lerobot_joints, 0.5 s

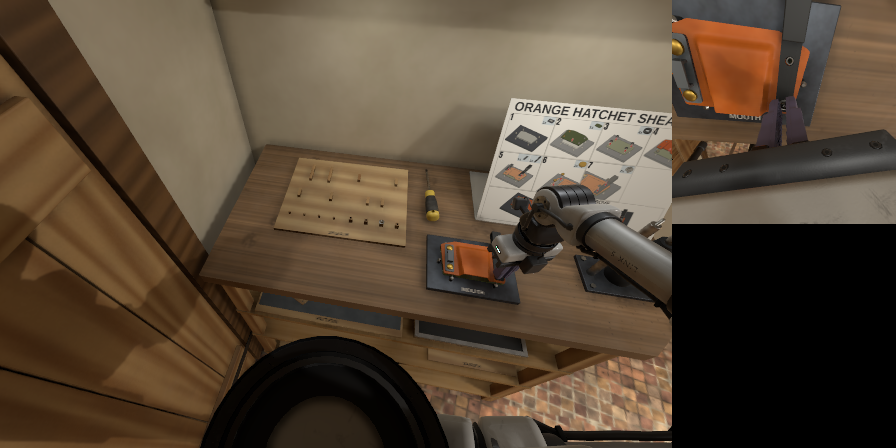R joints 103 102 -109 106 -84 68 -4, 531 -396 50, 1 -1 -100, 6 -100 2, 7. Torso joints 657. Base. Camera 244 -7 640, 61 -5 -79, -9 -100 0
{"j1.pos": 103.2, "j2.pos": 101.7, "j3.pos": -108.7, "j4.pos": 105.6, "j5.pos": -84.1, "j6.pos": 68.5, "j7.pos": -3.8, "grip.pos": 7, "t1.pos": 656.7, "forward.pos": 0.0, "left.pos": 0.0, "turn_left.pos": 0.0}

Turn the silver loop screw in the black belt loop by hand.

{"j1.pos": 101.7, "j2.pos": 104.8, "j3.pos": -111.5, "j4.pos": 105.7, "j5.pos": -81.5, "j6.pos": 65.6, "j7.pos": 64.7, "grip.pos": 0, "t1.pos": 656.7, "forward.pos": -0.1, "left.pos": -0.1, "turn_left.pos": 0.0}
